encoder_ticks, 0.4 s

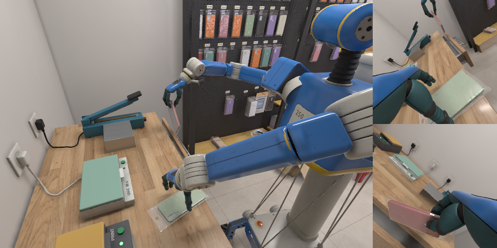R joints 33 82 -19 109 -107 61 -156, 593 -352 151, 14 2 -99, 97 18 14, 6, tips 16 36 124, 22 57 125, 5 57 125. L joints 110 50 -131 86 -10 25 116, 634 113 42, 0 0 -100, -46 89 0, 93, tips 15 7 124, 21 -100 126, 4 -101 125. Torso joints 573. Base. Camera 696 537 567, -17 -84 -51, -98 19 1
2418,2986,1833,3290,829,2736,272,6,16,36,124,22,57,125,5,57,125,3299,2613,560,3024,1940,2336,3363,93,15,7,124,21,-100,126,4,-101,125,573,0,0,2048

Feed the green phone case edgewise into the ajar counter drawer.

2193,2976,1897,3368,641,2530,374,0,16,49,120,20,50,123,4,52,123,3297,2613,561,3022,1940,2336,3362,93,15,8,124,21,-100,126,4,-102,125,574,0,0,2048
